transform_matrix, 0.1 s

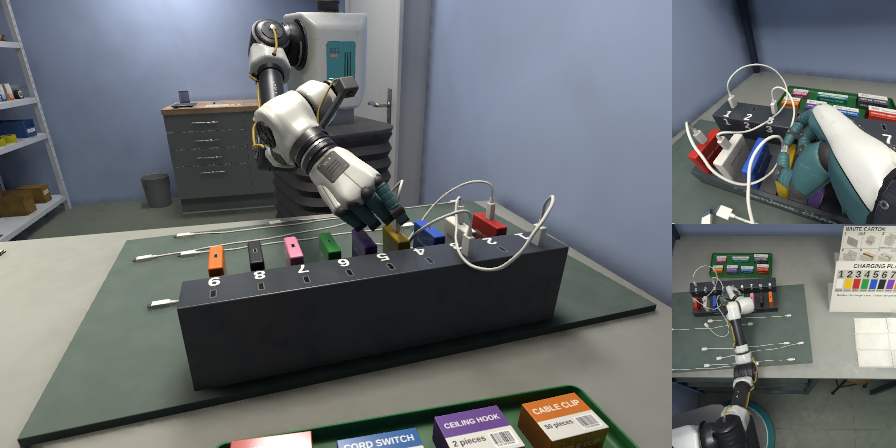R 688 -221 136, 21 63 -74, 97 -22 9, 0, tips 17 37 106, 18 59 108, 7 45 63, -10 43 56, -22 42 51. Base. Camera 1110 -523 347, -83 40 -39, 44 90 -2
matrix: 0.107 0.971 0.213 0.688 0.742 -0.220 0.633 -0.221 0.662 0.090 -0.744 0.136; gripper: 0.000; thumb: 0.017 0.037 0.106; index: 0.018 0.059 0.108; middle: 0.007 0.045 0.063; ring: -0.010 0.043 0.056; little: -0.022 0.042 0.051
base: 0.000 0.000 0.000

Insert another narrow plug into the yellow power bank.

matrix: 0.110 0.972 0.209 0.687 0.742 -0.221 0.633 -0.222 0.661 0.085 -0.746 0.129; thumb: 0.019 0.060 0.090; index: 0.023 0.038 0.092; middle: 0.007 0.045 0.064; ring: -0.010 0.044 0.056; little: -0.021 0.042 0.051
